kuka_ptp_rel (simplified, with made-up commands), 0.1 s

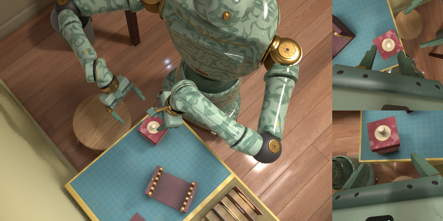R joints 88 60 -70 123 -101 74 -44, 471 -135 109, 9 61 -78, 99 -14 0, 104. L joints 104 20 -71 115 -136 110 7, 474 -17 175, 27 -30 -92, -77 -64 -1, 50. Torso joints 199. Base. Camera 748 167 1310, -26 -15 -95, -49 87 0

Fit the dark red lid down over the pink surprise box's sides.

END
